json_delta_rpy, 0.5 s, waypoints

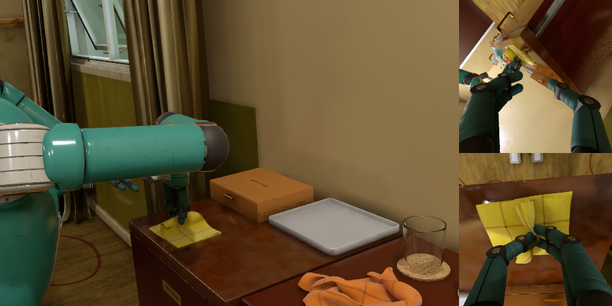R 457 63 32, 0 0 -100, 2 100 0, 0, tips 0 -7 144, 12 5 146, -12 5 144. L 416 304 67, 36 -84 -40, 67 53 -52, 40, tips 0 29 145, 12 -28 146, -12 -28 147. Base. Camera -37 -1070 520, 48 84 -26, 85 -51 -7

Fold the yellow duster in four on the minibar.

{"right": {"position": {"x": 0.6, "y": 29.8, "z": -2.2}, "rotation": {"roll": 0.6, "pitch": -0.4, "yaw": 0.5}, "thumb": {"thumb_x": 0.0, "thumb_y": 26.1, "thumb_z": -16.7}, "index": {"index_x": 0.0, "index_y": -22.4, "index_z": -12.4}, "middle": {"middle_x": 0.0, "middle_y": -19.0, "middle_z": -10.4}}, "left": {"position": {"x": 3.6, "y": -0.3, "z": -16.4}, "rotation": {"roll": -8.4, "pitch": 14.8, "yaw": 8.9}, "thumb": {"thumb_x": 0.0, "thumb_y": 0.1, "thumb_z": 0.0}, "index": {"index_x": 0.0, "index_y": -0.1, "index_z": -0.1}, "middle": {"middle_x": 0.0, "middle_y": -0.1, "middle_z": -0.1}}, "base": {"forward": 0.3, "left": 0.1, "turn_left": 0.0}}
